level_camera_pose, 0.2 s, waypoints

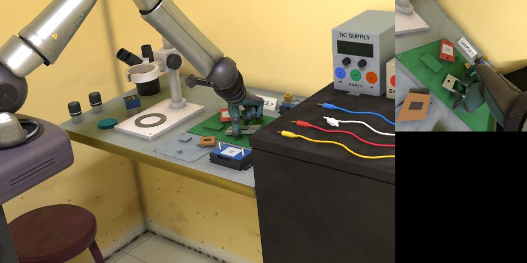R 28 727 1566, 0 100 2, 46 -2 89, 20, tips 17 22 107, 17 70 108, 6 44 64, -10 41 57, -21 41 52. Camera 742, -5 41 91, 99 13 0
R507682642500600502546498589020t500500500i500500500m500500500r500500500l500500500

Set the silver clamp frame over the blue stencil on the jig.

R506675639500600502546498589005t499504499i501493497m500501500l500501499
